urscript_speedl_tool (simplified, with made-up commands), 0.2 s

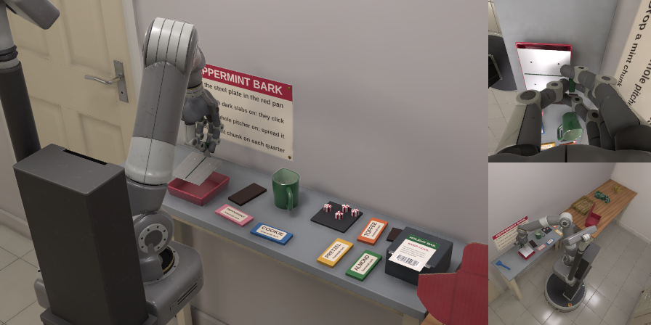R -157 914 1652, 9 99 14, 57 -16 80, 6, tips 0 -11 174, 30 -7 172, 0 18 179, -30 -7 172. Camera 1049, -2 51 86, 100 5 0

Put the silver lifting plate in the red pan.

speedl(in_tool([-0.013, 0.005, 0.021, 0.00, 0.00, 0.00]), a=5)
rq_move(255)
set_thumb([0.000, 0.000, 0.000])
set_index([0.000, 0.000, 0.000])
set_middle([0.000, 0.000, 0.000])
set_ring([0.000, 0.000, 0.000])
